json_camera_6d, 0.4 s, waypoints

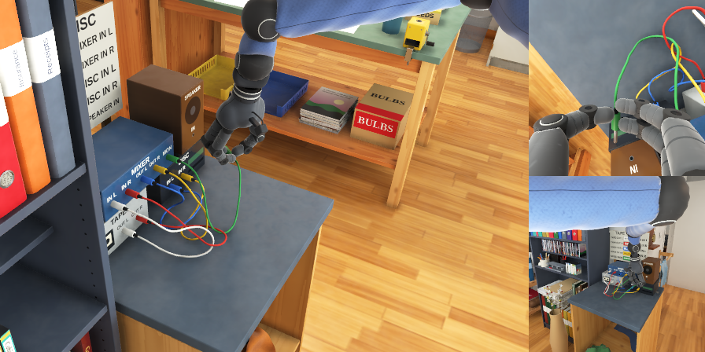R -80 -47 1323, -23 70 68, -83 23 -51, 3, tips 0 -15 159, 15 7 161, -15 13 160. Base. Camera 873, 7 -80 -60
{"arm": {"position": [-0.080, -0.047, 1.323], "rotation": [0.512, 0.678, -0.527, -0.829, 0.228, -0.511], "gripper": 0.003, "thumb": [0.000, -0.015, 0.159], "index": [0.015, 0.007, 0.161], "middle": [-0.015, 0.013, 0.160]}, "base": [0.000, 0.000, 0.000]}

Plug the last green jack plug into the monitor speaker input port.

{"arm": {"position": [-0.094, -0.068, 1.341], "rotation": [0.782, 0.454, -0.428, -0.614, 0.437, -0.658], "gripper": 0.000, "thumb": [0.000, -0.002, 0.152], "index": [0.015, -0.004, 0.155], "middle": [-0.015, 0.003, 0.155]}, "base": [0.000, 0.000, 0.000]}
